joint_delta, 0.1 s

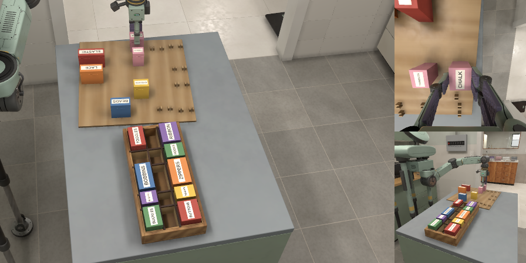R joints -81 109 84 89 -109 -96 -5, 672 298 950, 0 0 -100, 9 100 0, 43. Torso joints 606. Base. Camera 462 -1129 2136, 21 61 -76, 97 -23 8

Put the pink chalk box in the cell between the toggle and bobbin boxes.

R501505494494496492502492 B500500500
